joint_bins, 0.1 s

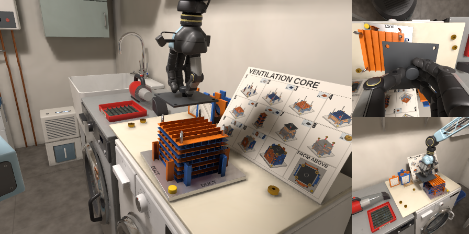R joints 46 24 43 112 -15 49 -63, 641 -92 236, 4 8 -100, 40 91 9, 29, tips 0 -23 176, 30 14 176, 0 29 180, -30 14 176. Torso joints 528. Base. Camera 92 -519 402, 71 60 -36, 65 -76 3

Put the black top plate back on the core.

134 124 127 132 129 128 123 24 128 129 128 128 128 128 128 128 128 128 128 128 128 128 128 128
